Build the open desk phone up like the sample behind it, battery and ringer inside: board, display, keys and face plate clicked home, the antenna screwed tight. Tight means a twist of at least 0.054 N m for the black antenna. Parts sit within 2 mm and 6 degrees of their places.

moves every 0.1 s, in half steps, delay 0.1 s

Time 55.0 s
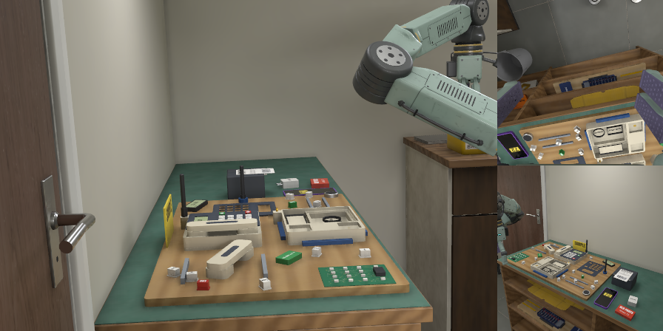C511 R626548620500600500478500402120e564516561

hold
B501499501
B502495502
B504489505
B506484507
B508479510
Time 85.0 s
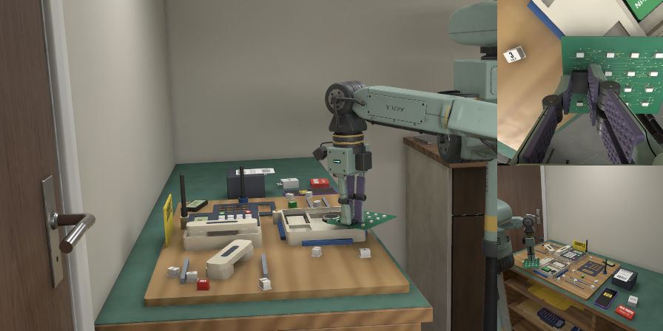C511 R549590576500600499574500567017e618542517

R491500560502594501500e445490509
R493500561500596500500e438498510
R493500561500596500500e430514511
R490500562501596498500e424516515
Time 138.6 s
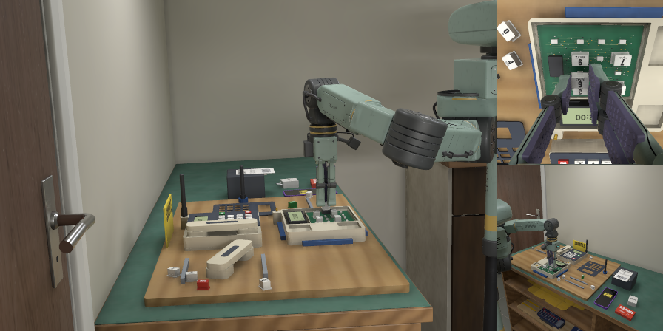C511 R541589615500600500502500400019e572545532

R500510500
R498520499
R498520499
R500514500
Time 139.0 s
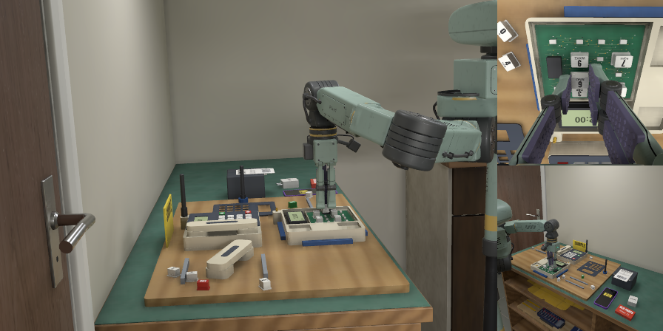C511 R541592614500600500503500400019e572546531

R499510502
R499508502
hold
R500502500
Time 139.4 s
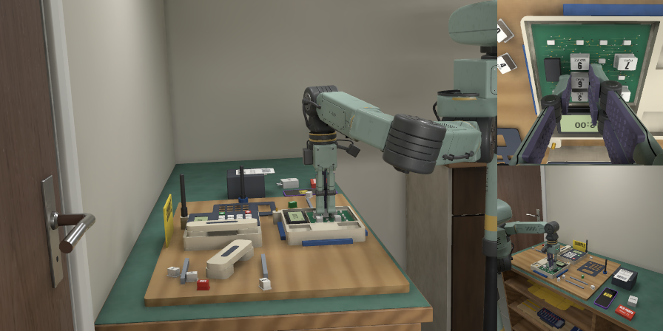C511 R540594615500600500503500400019e572547531

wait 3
R500502500
R500506500
R500508500
R500510500
hold
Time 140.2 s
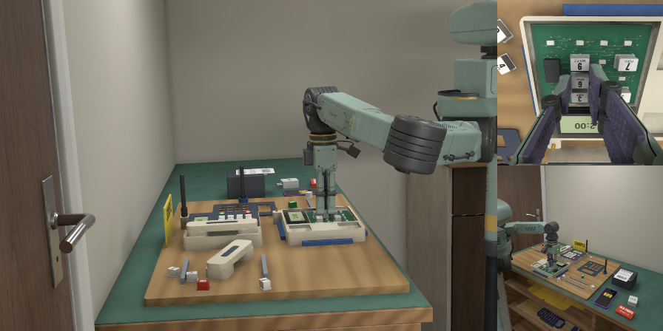C511 R541594615500600500503500400019e572547531

R500510500
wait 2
R500504500
R500502500501500498510
R500500500501500498505
R500500500500500500500
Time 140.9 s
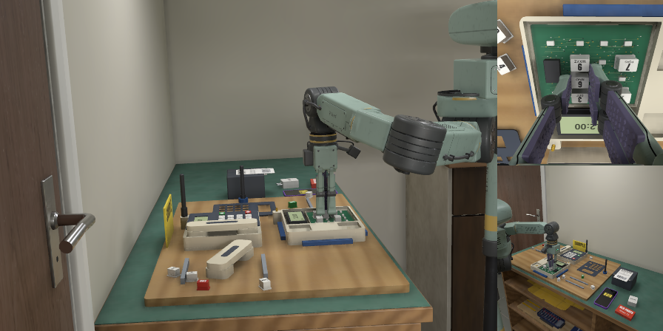C511 R541595615500600500503500400020e572547531

hold
hold
hold
R500492500
R498482504500500500503
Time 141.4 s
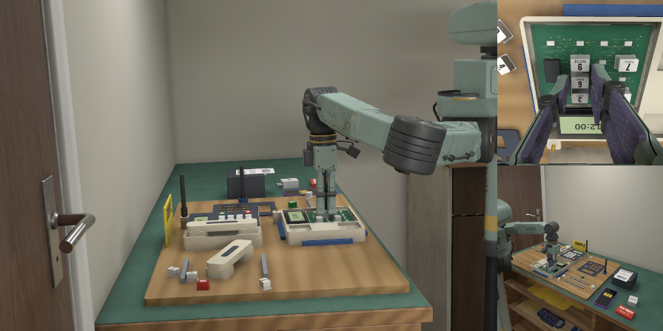C511 R541595615500600500503500400024e572547531

R498474523500504500500
R497470547500508500500
R495476580500514500500
R494484608500518500500
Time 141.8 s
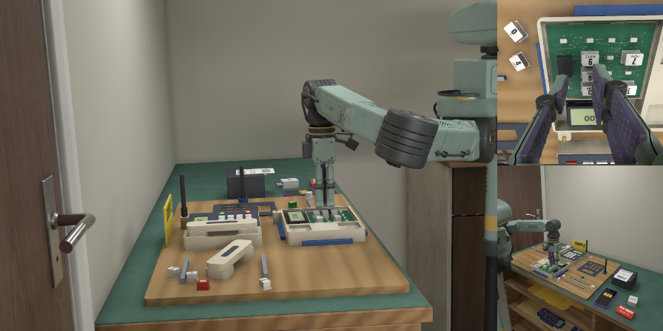C511 R540590619500600500500500400028e568544535

R494494619500522500500
R493498621500524500500
R495500622502524501500
R494500624502524501500
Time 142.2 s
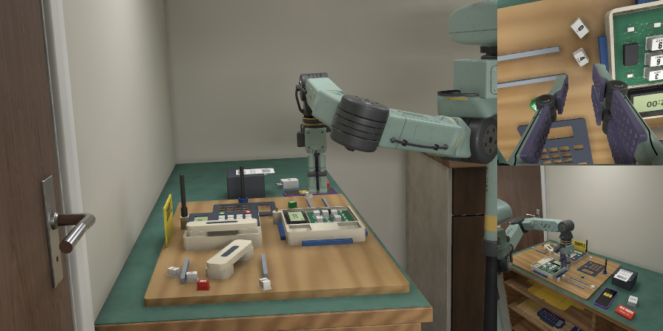C511 R539587644500600499484499401028e549538555

R492502623502524501500
R492504618502522501500
R495508617502522501500
R494514608502518501500
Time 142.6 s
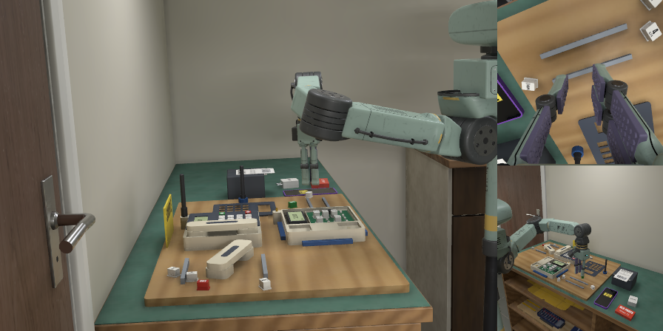C511 R538588670501600499467500405028e537537581

R494520581502514501500
R495524547502508501500
R497516521502504501500
hold
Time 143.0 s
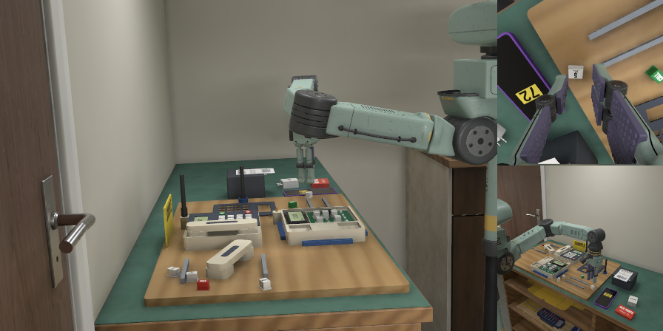C511 R537591688501600499458500409028e533538598

hold
hold
hold
R500512500
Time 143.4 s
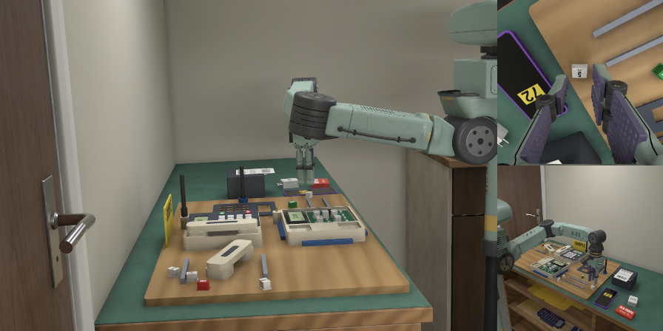C511 R537592688500600500457500410028e533539599

R500524500
R500532500
R500530500
R502522501
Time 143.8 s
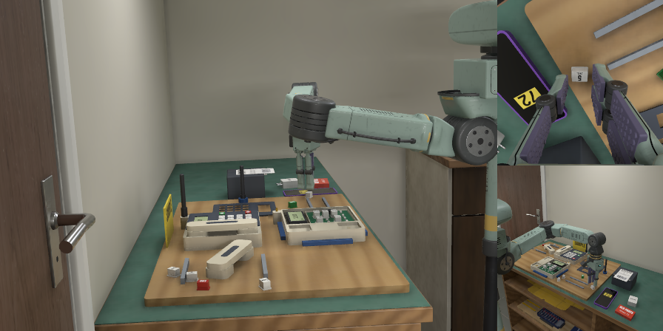C511 R537597689500600500457500410028e533542599

R502512501
hold
R500502500500500500489
hold
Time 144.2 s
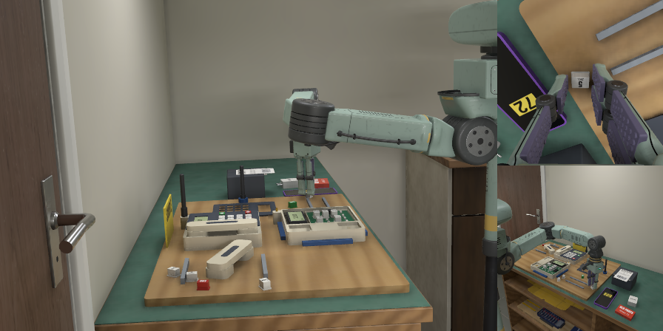C511 R537599689500600500457500410027e533542599

hold
hold
hold
hold
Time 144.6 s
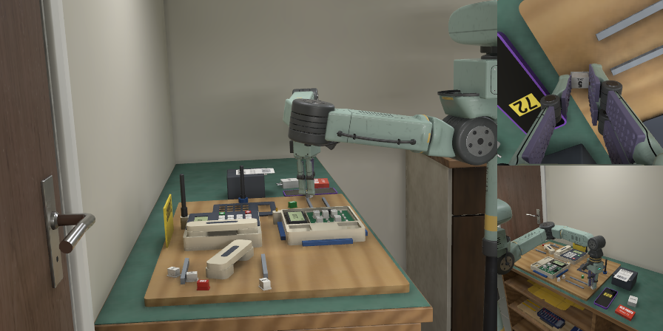C511 R537600689500600500457500410020e533542599

R498492499500500500496
R499480497
R501458489500498500500
R502442472500496500500
R504448431500490500500
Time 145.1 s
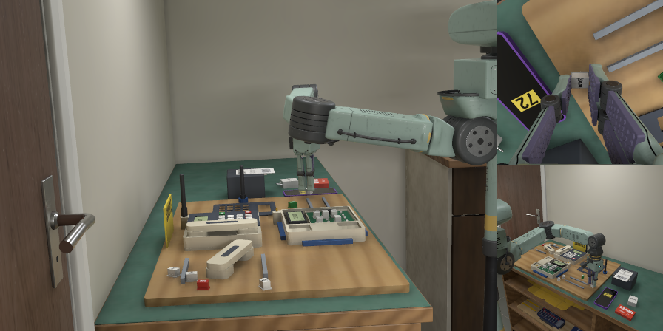C511 R537595688500600500458500409020e533540598

R504466391500484500500
R505484369500478500500
R507494361499474497500
R508500359499474497500
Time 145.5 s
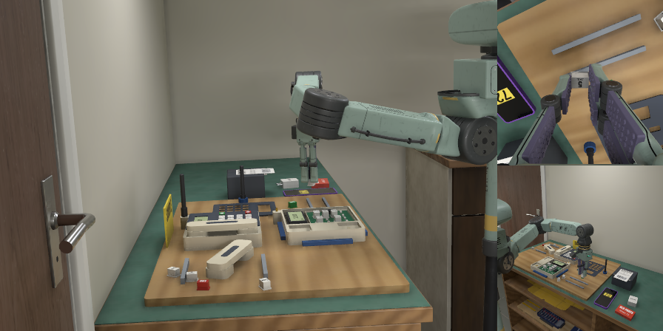C511 R538587664499600501470501405020e541537570

R507502361498474499500
R507502361498474499500
R506502363498474499500
R507502366498476499500
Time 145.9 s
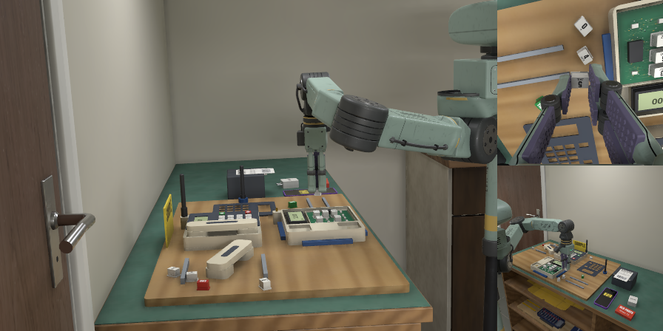C511 R539587638499600501486501401020e554540549

R507502370498480499500e619490409
R506508401498486499500e598482439
R503514433498492499500e564498464
R502514468498496499500e527508484
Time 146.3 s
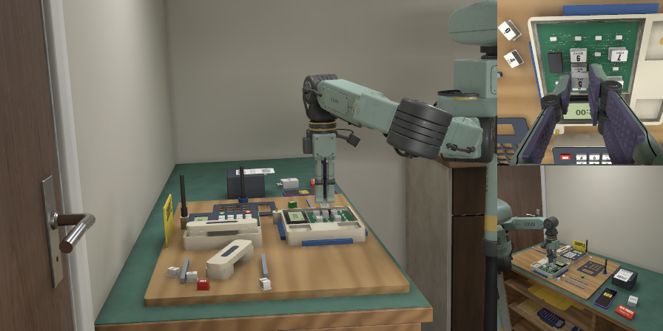C511 R540588612499600501501501400020e576540530

Re509500495
R501500498
hold
R500502500
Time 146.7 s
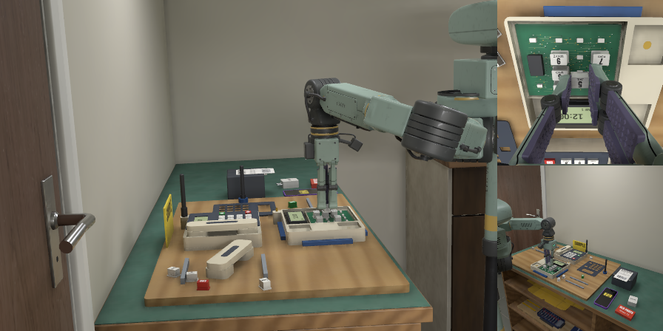C511 R541589608500600500503500400020e580541528

R499512502
R499520502
R500520500
R500512500
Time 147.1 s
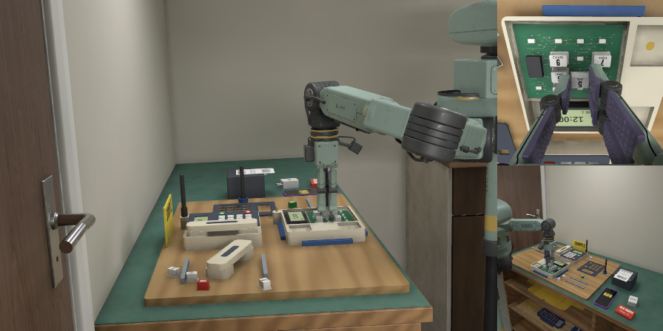C511 R541592608500600500503500400020e580542528

R500506500
hold
hold
hold
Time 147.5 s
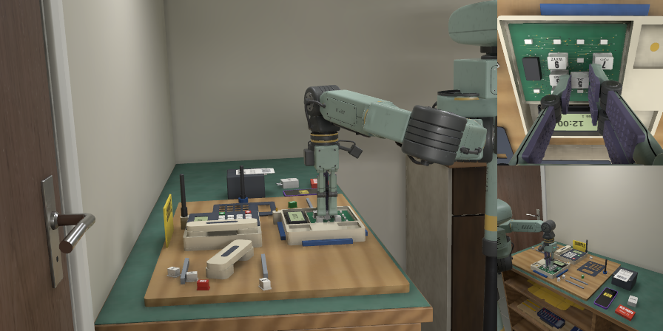C511 R541593608500600500503500400020e580543527

R503498499
hold
hold
R500502500
hold
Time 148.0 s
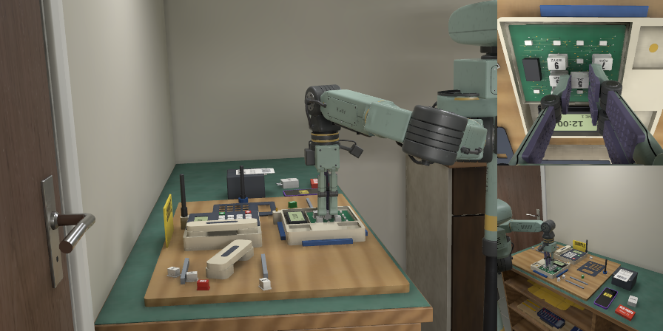C511 R541593608500600500503500400020e580543527

hold
hold
R500500500500500500510
R500500500500500500504
hold
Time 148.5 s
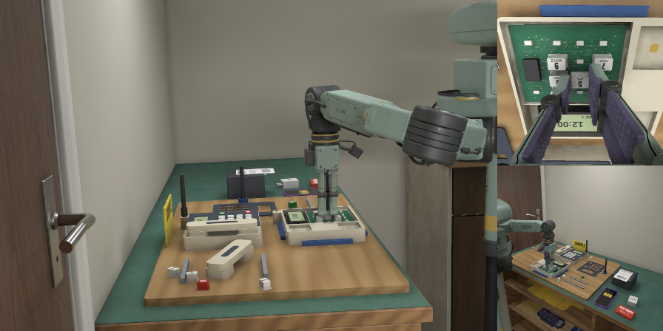C511 R541593608500600500503500400021e580543527

hold
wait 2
R500498500
R500494500500500500476
hold
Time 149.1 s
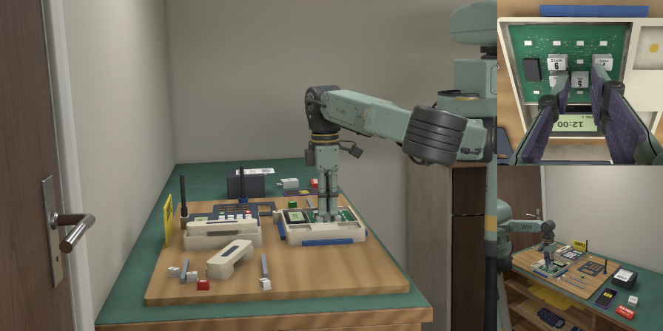C511 R541593608500600500503500400024e580543527

hold
hold
hold
hold
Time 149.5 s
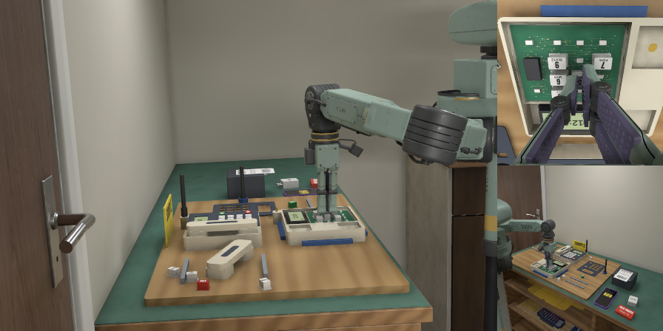C511 R541593608500600500503500400000e580542527

hold
R500504500
R500508500
R500510500
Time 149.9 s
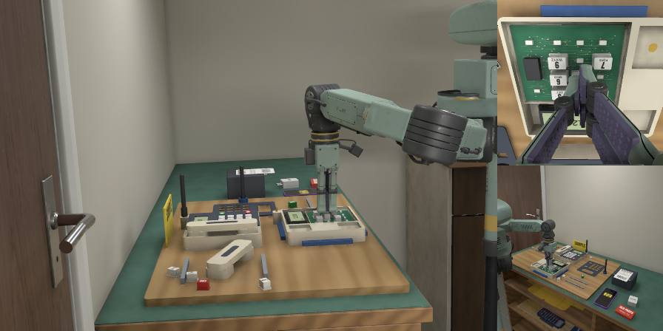C511 R541593608500600500503500400000e580543527

R500508500
R500508500
R500510500
hold
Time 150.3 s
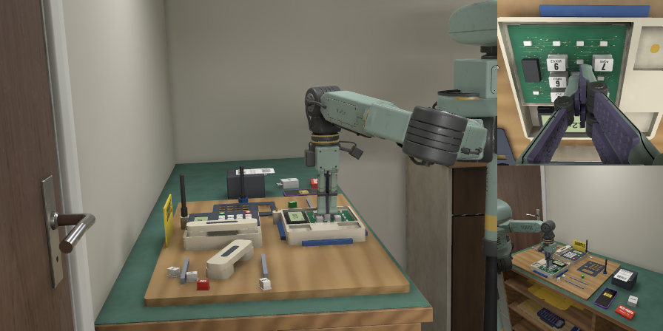C511 R541594608500600500503500400000e580543527

R498510499
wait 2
R498500499
R498490504500502500522
R491478527500516500500
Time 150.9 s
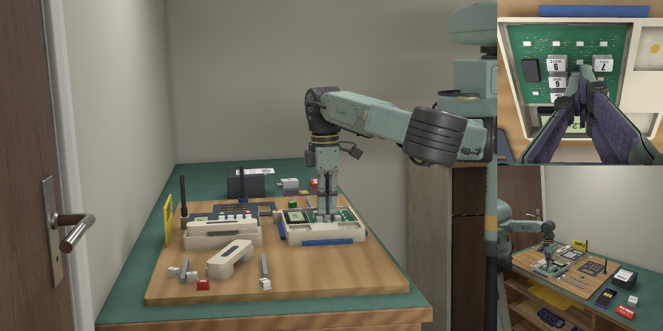C511 R541593608500600500502500400000e580543527

R482470556500534500500
R469474592500554500500
R461484619500572500500
R456494632500584500500
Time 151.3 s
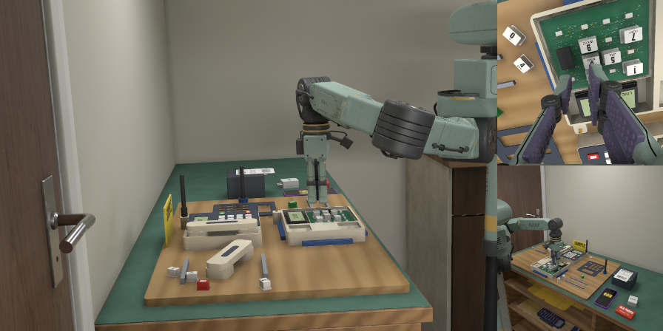C511 R535588626500600500466500406028e561540541

R456500632500586500500
R461506628502582501500
R463512624502576501500
R469520596502558501500
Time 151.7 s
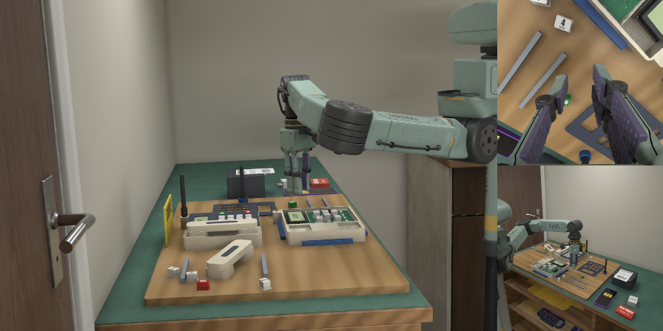C511 R528589650501600500422500437028e545542560

R479522561501536503500
R489516528501518503500
R496506509
hold
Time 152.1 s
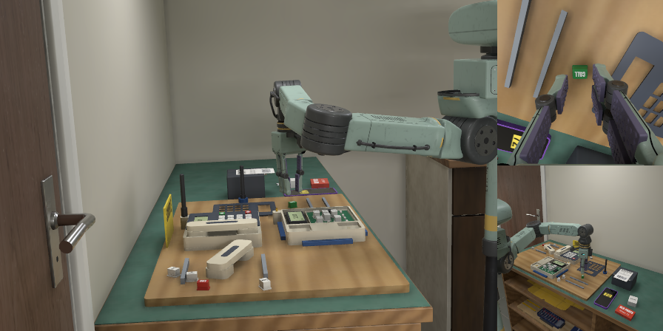C511 R524592662500600499409500458028e538544574

R500500500502498501500
hold
R500502500
R500512500
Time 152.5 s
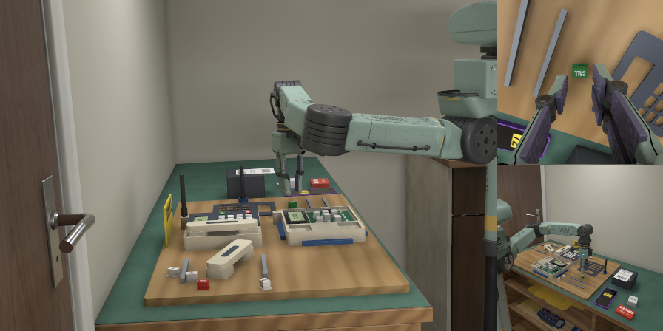C511 R524592662500600500410500457028e538544574

R500522500
R500530500
R500530500
R500522500
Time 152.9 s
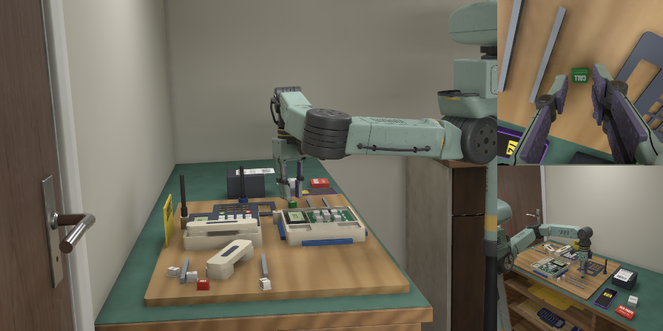C511 R524598662500600500410500457028e538547574

R500512500
hold
R500502500500500500489
hold
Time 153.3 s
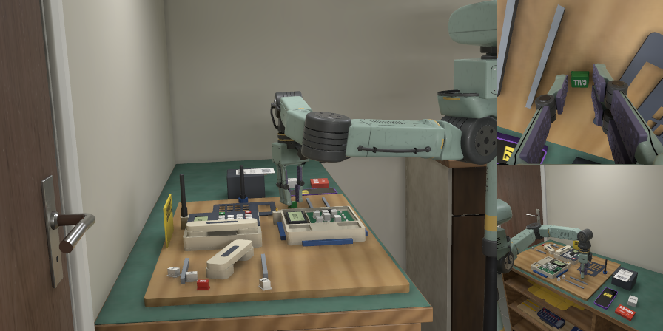C511 R524599662500600500410500457027e538548574

hold
hold
R500500500500500500496
hold
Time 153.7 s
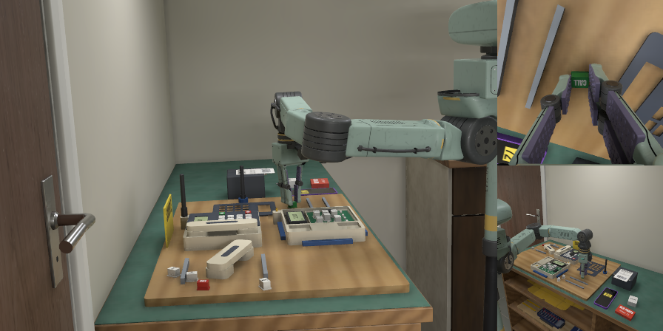C511 R524599662500600500410500457020e538548574

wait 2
R500492500
R501482498500496500500
R503464490500484500500
R507452477500468500500
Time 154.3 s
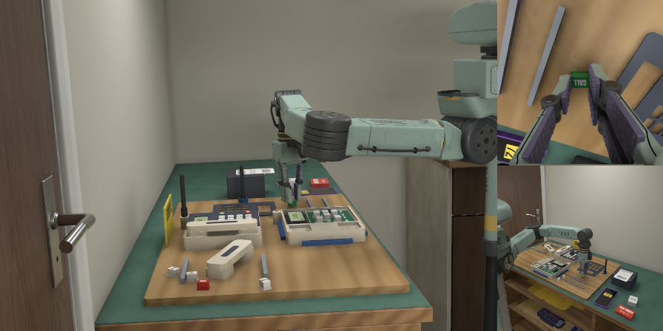C511 R524598662500600500410500456020e538547573

R515452445500446500500
R523462416500426500500
R528476400501416498500
R531490399501416498500
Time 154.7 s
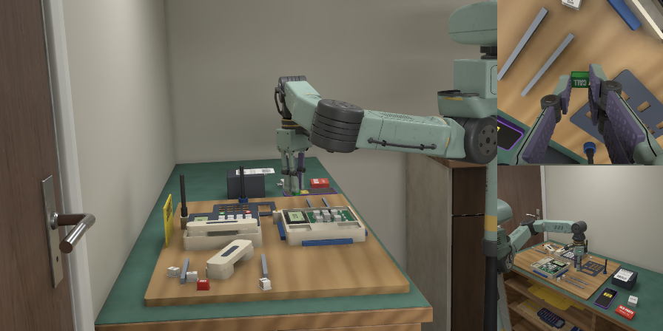C511 R527588651499600500433500426020e544541563

R530500397499418497500
R528506400499426497500
R523512420499444497500
R515514450498464499500
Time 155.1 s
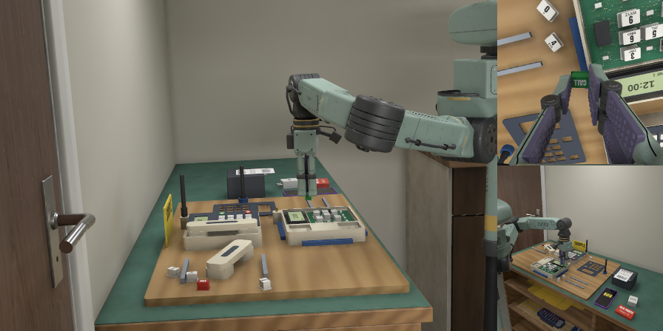C511 R534588627500600501491501400020e563539540

R508510475498482499500
hold
hold
hold
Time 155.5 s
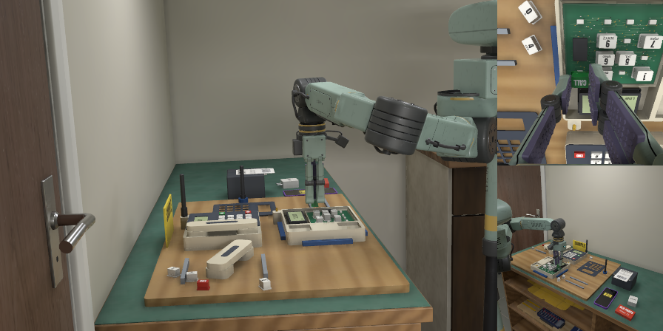C511 R535589622500600500503500400020e565539538

R500508500
R500516500
R500518500
R500512500
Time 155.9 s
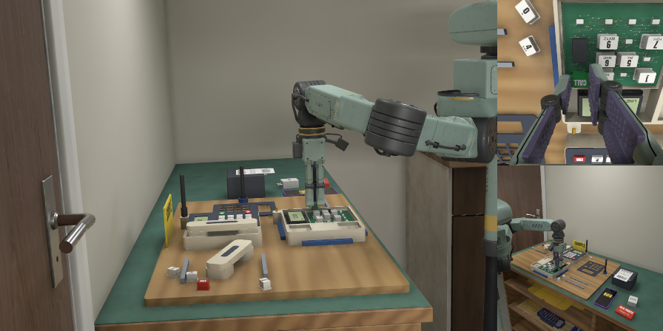C511 R535592622500600500503500400020e565540538

R500508500
R500508500
hold
hold
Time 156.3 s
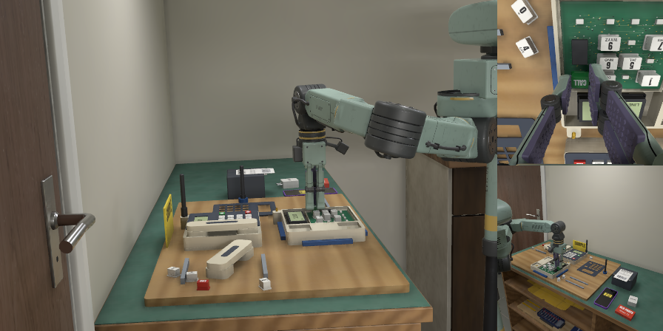C511 R535593622500600500503500400020e565541538

hold
R500500500500500500510
R500500500500500500504
hold
hold
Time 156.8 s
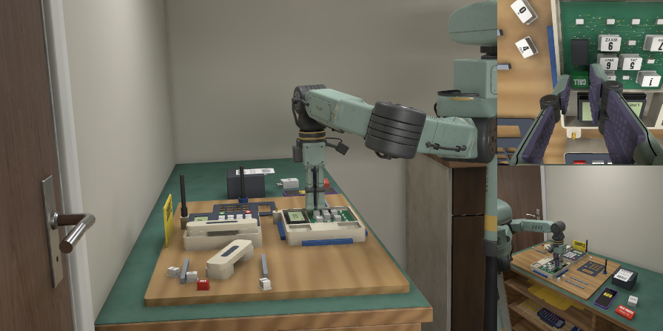C511 R535593622500600500503500400023e565541538

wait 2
R499496502
R499494502500500500476
R500496500
hold
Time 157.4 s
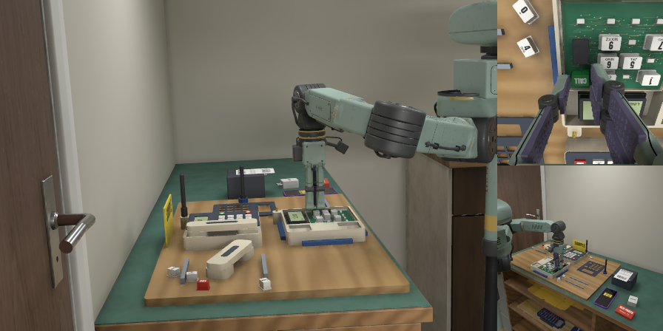C511 R535593623500600500503500400024e565541538

hold
hold
hold
hold
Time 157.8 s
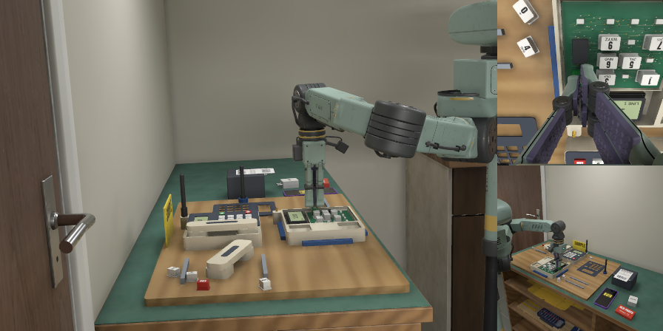C511 R535593622500600500503500400000e565541538

R500504500
R500508500
R500508500
R500508500
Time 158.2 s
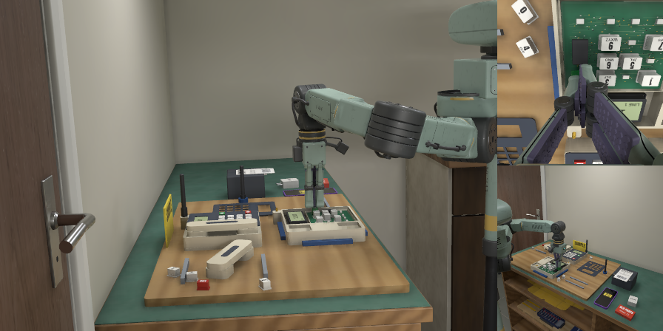C511 R535593622500600500503500400000e565541538

R500508500
R500510500
R500512500
hold
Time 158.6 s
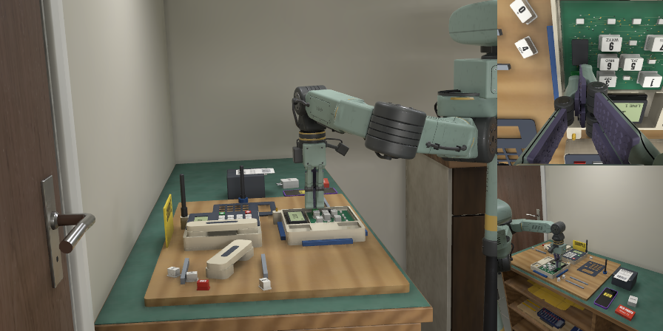C511 R535594622500600500503500400000e565541538

hold
R500500500
R497492496500500500522
R492478476500498500500
R485468448500494500500
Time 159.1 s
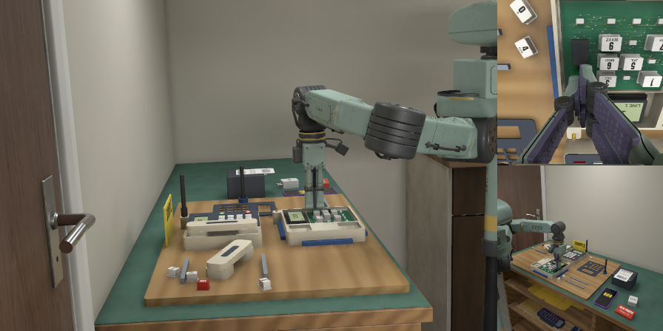C511 R535594622500600500503500400000e565541537

R475474413500492500500
R465484388500490500500
R461494377500488500500
R461498373500488500500e575500463
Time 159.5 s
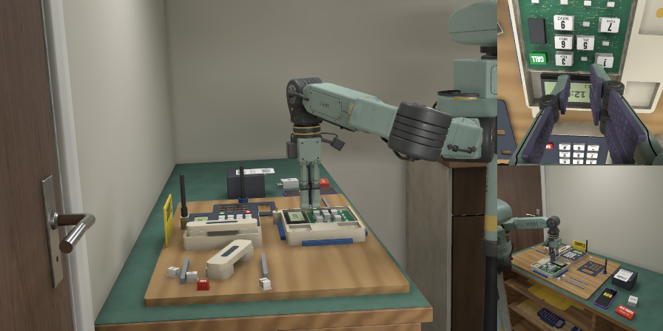C511 R530588606500600501508501400027e576542529

R464500376498488499500e570474474
R462500371497486501500e560476482
R461500373497486501500e545494486
R462500375499486502500
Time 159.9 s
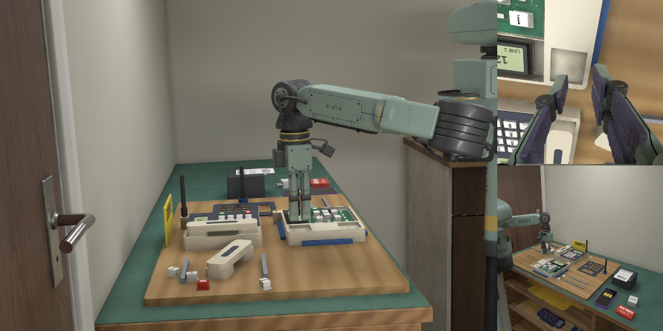C511 R520588575500600501519501402028e593540522

R460500372499486502500
R461500374498486499500
R461502374498486499500
R461502377497488501500
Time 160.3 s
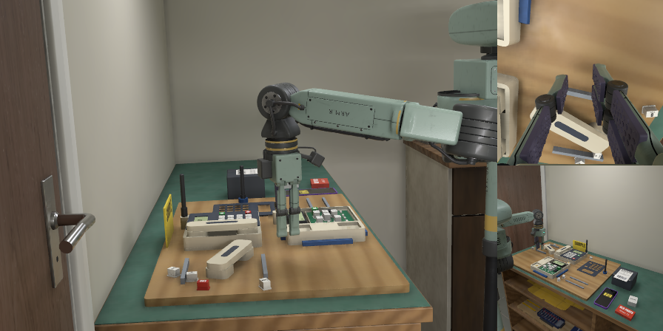C511 R512588548501600501529501404028e596542521

R461506377497490501500
R463512389497490501500
R472520415497492501500
R481522447497496501500
